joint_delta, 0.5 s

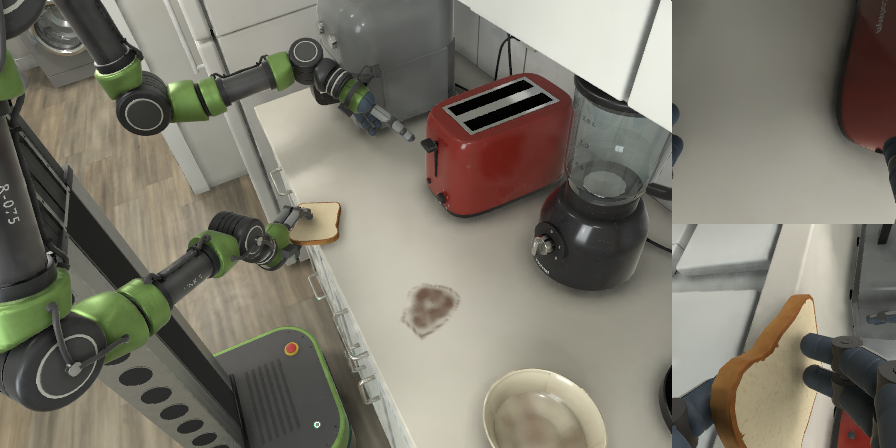R joints -44 -32 103 0 -46 -1, 307 3 910, 64 64 -42, 30 29 91, 22, tips 0 -20 145, 12 19 146, -12 19 146. L joints -1 -3 95 60 -60 80, 565 100 989, 51 -21 -84, 18 -92 34, 126, tips 0 75 145, 12 -74 147, -12 -74 147. Torso joints 813. Camera 251 -708 1623, 12 68 -72, 92 -34 -17

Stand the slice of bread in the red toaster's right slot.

R499498505499497501499t500500501i500500500m500500500
